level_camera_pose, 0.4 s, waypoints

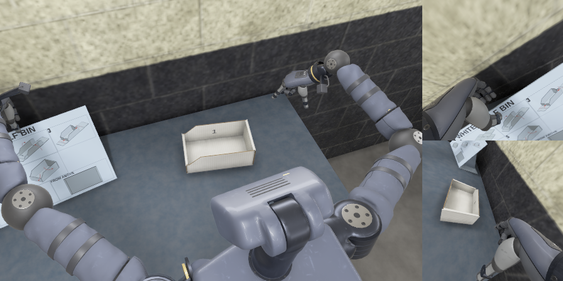R 276 874 819, 0 100 0, -93 0 37, 72, tips 15 -12 123, 15 105 124, 6 44 75, -10 40 66, -22 39 59. L -587 785 645, 2 100 -5, 47 -6 -88, 36, tips 15 -21 124, 21 -72 125, 4 -72 125, -13 -73 122, -28 -75 109. Camera 1069, 0 80 59, 100 0 0
R569718455500600500407500537072t500500500i500500500m500500500r500500500l500500500 L353696411502600495547494412036t500500500i500500500m500500500r500500500l500500500

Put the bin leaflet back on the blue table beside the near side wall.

Rt500501500 L354707410502600495547494412023t500494500i500507500m500507500r500509500l501508500
